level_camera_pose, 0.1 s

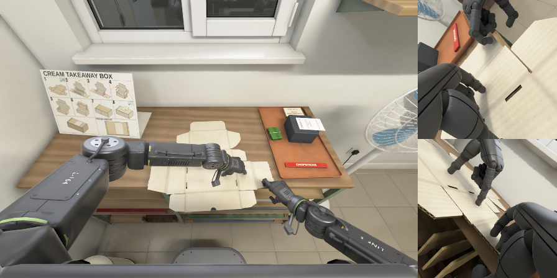R 230 638 240, -21 91 36, -44 -42 79, 26, tips 13 12 90, 13 66 92, 5 36 63, -8 34 56, -18 33 50. L 106 622 305, 0 99 15, -100 1 -8, 56, tips 10 9 104, 11 -83 105, 5 -36 62, -9 -34 55, -18 -33 50. Base. Head 0 52. Camera 1404, 0 78 62, 100 0 0
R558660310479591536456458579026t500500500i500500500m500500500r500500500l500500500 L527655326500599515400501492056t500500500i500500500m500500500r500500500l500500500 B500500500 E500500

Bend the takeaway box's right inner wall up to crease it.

R558660309479591537456458579026t499500501r499500500 L527657324499599514400500494041t503497501i503507502m501501499
